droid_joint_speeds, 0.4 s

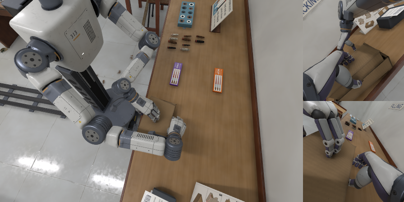R joints 54 20 -36 48 85 -88 -75, 621 -155 866, -13 14 -98, 4 99 14, 49, tips 15 15 124, 21 79 125, 4 79 125, -12 79 121, -28 81 109. L joints 56 -1 -86 96 8 -91 82, 487 -156 901, 21 -4 -98, -97 14 -21, 72, tips 15 -6 125, 21 -92 126, 4 -93 125, -13 -91 122, -28 -92 108. Torso joints 726. Base. Camera 629 -393 1676, -18 38 -90, 93 38 -3

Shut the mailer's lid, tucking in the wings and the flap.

[0.00, 0.00, 0.00, 0.00, 0.00, 0.00, 0.00, 0.49, 0.000, 0.000, 0.000, 0.000, 0.000, 0.000, 0.000, 0.000, 0.000, 0.000, 0.000, 0.000, 0.000, 0.000, 0.000, -0.02, -0.01, 0.04, -0.08, 0.23, 0.03, -0.06, 0.18, 0.002, 0.005, 0.000, 0.000, -0.004, 0.000, -0.002, -0.005, 0.000, 0.000, -0.006, 0.000, 0.000, -0.006, -0.002, 0.001, 0.000, 0.000, 0.000]
